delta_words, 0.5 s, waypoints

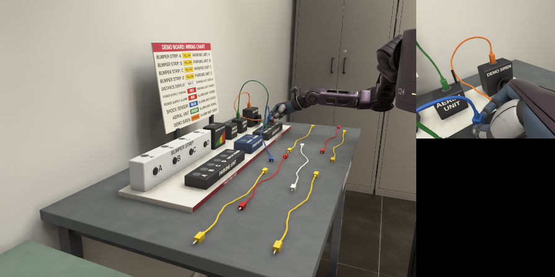R 272 313 1512, -73 64 -25, -32 1 95, 3, tips 13 27 104, 13 48 105, 6 38 52, -9 35 47, -18 35 43. Base. Camera 396, 0 26 97, 100 1 0

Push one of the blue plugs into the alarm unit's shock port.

R down 3 tipaway 0 close 3t502512496i502487495m500500500r500500500l500500500 B500500500
